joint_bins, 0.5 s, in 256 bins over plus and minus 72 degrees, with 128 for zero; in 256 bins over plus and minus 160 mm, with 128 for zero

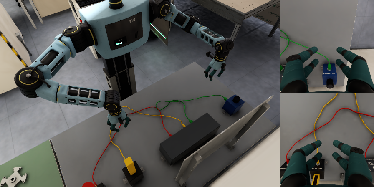R joints 93 62 -117 121 -102 69 151, 384 -232 160, 0 0 -100, 0 100 0, 27, tips 18 -22 131, 19 22 131, -19 22 131, -19 -22 131. L joints 1 52 0 105 -127 100 100, 405 411 151, 0 0 -100, 3 100 0, 47, tips 18 31 131, 19 -32 131, -19 -31 131, -19 32 131. Torso joints 864. Base. Camera 826 -325 966, -54 28 -79, 53 84 -6

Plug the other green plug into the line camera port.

done
